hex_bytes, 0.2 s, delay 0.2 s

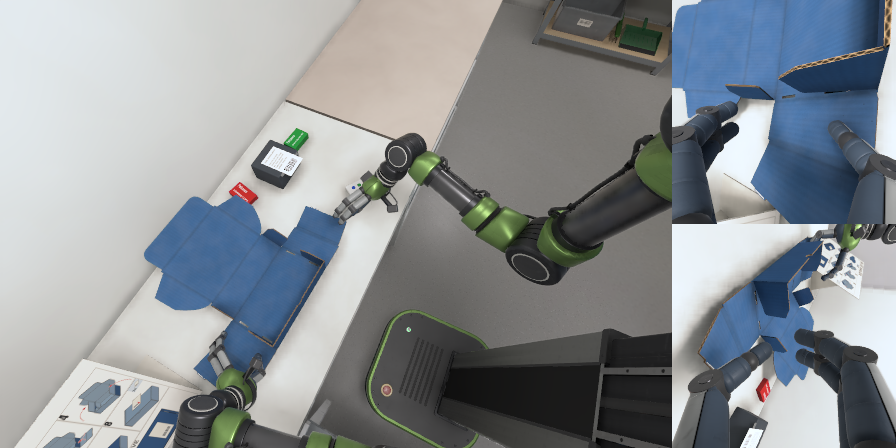R -12 750 370, -75 43 -51, -25 -89 -38, 23, tips 0 -21 145, 12 19 146, -12 19 146. L -270 820 46, -26 66 70, 68 64 -35, 92, tips 0 55 145, 12 -54 147, -12 -54 146. Base. Camera 903, -4 91 42, 100 4 0

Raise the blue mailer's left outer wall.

800800800800800800D0E8008008008008008008008008007D1865855800800800454800800800800800800800800800800800800
